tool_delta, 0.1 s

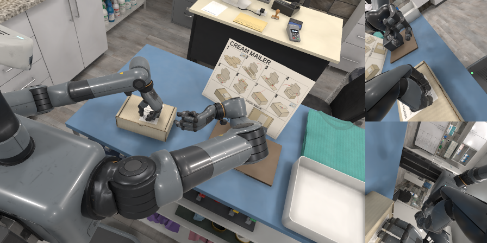R 74 734 606, -92 20 34, -36 -6 -93, 7, tips 17 30 124, 25 63 125, 6 44 75, -13 40 66. L -56 816 670, -33 94 4, -91 -33 25, 12, tips 17 -31 123, 25 -60 124, 6 -60 123, -14 -63 120. Base. Camera 1767, 9 78 62, 99 -12 0

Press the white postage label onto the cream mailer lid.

R501498500500500500501t500500500i500500500m500500500r500500500 L499499510499501500512t499500500i501489502m500488504r500497502 B500500500
